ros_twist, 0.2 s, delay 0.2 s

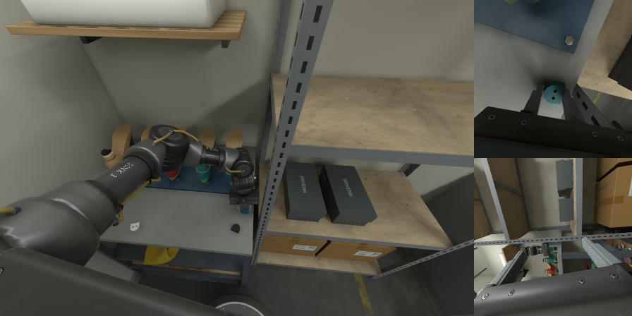R 75 -215 -26, 99 9 10, 11 -11 -99, 110. L 508 76 14, 1 -6 -100, 21 -98 6, 36. Base. Camera 128 19 744, 67 16 -73, 23 -97 0

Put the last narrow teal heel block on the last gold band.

right_twist: {linear: {x: 0.000, y: 0.000, z: 0.000}, angular: {x: 0.00, y: 0.00, z: 0.00}}
right_gripper: {position: 0.110}
left_twist: {linear: {x: 0.029, y: 0.043, z: 0.238}, angular: {x: 0.03, y: 0.04, z: 0.80}}
left_gripper: {position: 0.033}
cmd_vel: {linear: {x: 0.000, y: 0.000}, angular: {z: 0.00}}
